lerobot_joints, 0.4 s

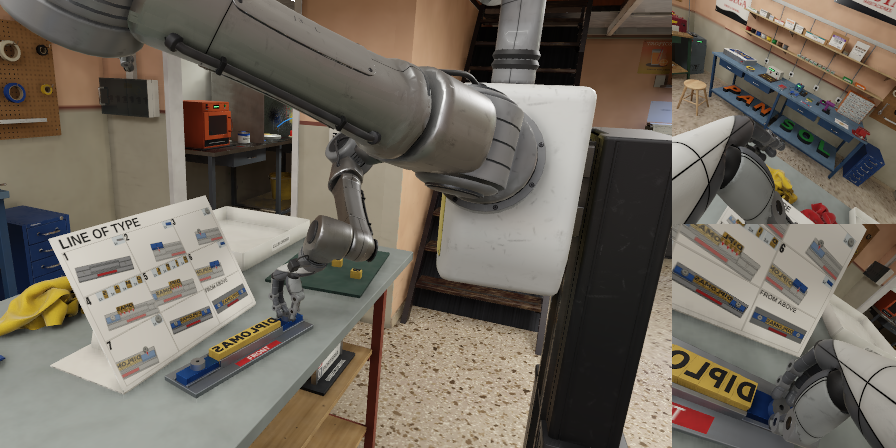R joints 68 42 -111 132 25 -97 146, 470 -128 43, 0 0 -100, 89 -46 0, 16, tips 16 35 134, 27 65 135, 6 68 135, -11 46 60. L joints 96 71 -50 117 -107 79 -49, 583 102 587, 43 -70 -57, -80 -59 11, 104, tips 9 10 133, 25 -112 135, 6 -113 135, -11 -113 131. Torso joints 837. Base. Camera 59 791 542, 30 -91 -27, -94 -33 4
{"right_j1.pos": 67.7, "right_j2.pos": 41.8, "right_j3.pos": -111.4, "right_j4.pos": 131.9, "right_j5.pos": 25.1, "right_j6.pos": -97.1, "right_j7.pos": 146.0, "right_grip.pos": 15, "right_thumb_x.pos": 15.9, "right_thumb_y.pos": 34.5, "right_thumb_z.pos": 133.8, "right_index_x.pos": 26.8, "right_index_y.pos": 64.8, "right_index_z.pos": 134.7, "right_middle_x.pos": 6.0, "right_middle_y.pos": 67.9, "right_middle_z.pos": 134.9, "right_ring_x.pos": -10.7, "right_ring_y.pos": 46.2, "right_ring_z.pos": 60.1, "left_j1.pos": 96.3, "left_j2.pos": 71.4, "left_j3.pos": -50.2, "left_j4.pos": 116.9, "left_j5.pos": -107.4, "left_j6.pos": 78.7, "left_j7.pos": -49.5, "left_grip.pos": 100, "left_thumb_x.pos": 8.8, "left_thumb_y.pos": 9.9, "left_thumb_z.pos": 133.1, "left_index_x.pos": 24.9, "left_index_y.pos": -112.5, "left_index_z.pos": 134.8, "left_middle_x.pos": 6.5, "left_middle_y.pos": -112.5, "left_middle_z.pos": 135.3, "left_ring_x.pos": -11.4, "left_ring_y.pos": -113.3, "left_ring_z.pos": 131.3, "t1.pos": 837.2, "forward.pos": 0.0, "left.pos": 0.0, "turn_left.pos": 0.0}

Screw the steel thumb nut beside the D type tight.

{"right_j1.pos": 67.7, "right_j2.pos": 41.7, "right_j3.pos": -111.2, "right_j4.pos": 131.9, "right_j5.pos": 25.6, "right_j6.pos": -97.5, "right_j7.pos": 146.2, "right_grip.pos": 16, "right_thumb_x.pos": 15.9, "right_thumb_y.pos": 33.5, "right_thumb_z.pos": 133.9, "right_index_x.pos": 27.0, "right_index_y.pos": 65.9, "right_index_z.pos": 134.7, "right_middle_x.pos": 6.1, "right_middle_y.pos": 69.0, "right_middle_z.pos": 135.1, "right_ring_x.pos": -10.7, "right_ring_y.pos": 45.9, "right_ring_z.pos": 60.4, "left_j1.pos": 96.3, "left_j2.pos": 71.4, "left_j3.pos": -50.2, "left_j4.pos": 116.9, "left_j5.pos": -107.4, "left_j6.pos": 78.7, "left_j7.pos": -49.5, "left_grip.pos": 100, "left_thumb_x.pos": 8.8, "left_thumb_y.pos": 9.9, "left_thumb_z.pos": 133.1, "left_index_x.pos": 24.9, "left_index_y.pos": -112.5, "left_index_z.pos": 134.8, "left_middle_x.pos": 6.5, "left_middle_y.pos": -112.5, "left_middle_z.pos": 135.3, "left_ring_x.pos": -11.4, "left_ring_y.pos": -113.3, "left_ring_z.pos": 131.3, "t1.pos": 837.2, "forward.pos": 0.0, "left.pos": 0.0, "turn_left.pos": 0.0}
